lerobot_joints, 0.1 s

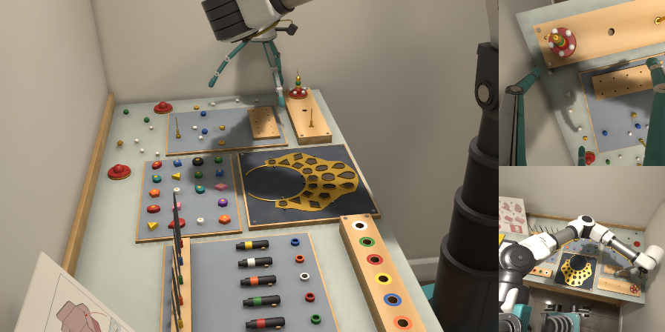R joints -52 51 -116 94 114 90 14, -526 -350 46, 4 -4 -100, 61 -79 5, 175, tips 0 -97 200, 114 66 182, -114 66 181. Torso joints 432. Base. Camera 787 -717 658, -83 21 -53, 27 96 -4
{"j1.pos": -52.0, "j2.pos": 50.6, "j3.pos": -115.7, "j4.pos": 94.1, "j5.pos": 113.9, "j6.pos": 90.0, "j7.pos": 13.5, "grip.pos": 100, "thumb_x.pos": 0.0, "thumb_y.pos": -96.9, "thumb_z.pos": 200.0, "index_x.pos": 114.2, "index_y.pos": 65.7, "index_z.pos": 181.8, "middle_x.pos": -114.4, "middle_y.pos": 65.7, "middle_z.pos": 181.2, "t1.pos": 432.1, "forward.pos": 0.0, "left.pos": 0.0, "turn_left.pos": 0.0}

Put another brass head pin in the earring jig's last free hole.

{"j1.pos": -50.7, "j2.pos": 51.7, "j3.pos": -115.9, "j4.pos": 94.1, "j5.pos": 113.6, "j6.pos": 85.9, "j7.pos": 17.6, "grip.pos": 100, "thumb_x.pos": 0.0, "thumb_y.pos": -96.9, "thumb_z.pos": 200.0, "index_x.pos": 114.1, "index_y.pos": 65.8, "index_z.pos": 181.9, "middle_x.pos": -114.5, "middle_y.pos": 65.6, "middle_z.pos": 181.1, "t1.pos": 432.1, "forward.pos": 0.0, "left.pos": 0.0, "turn_left.pos": 0.0}
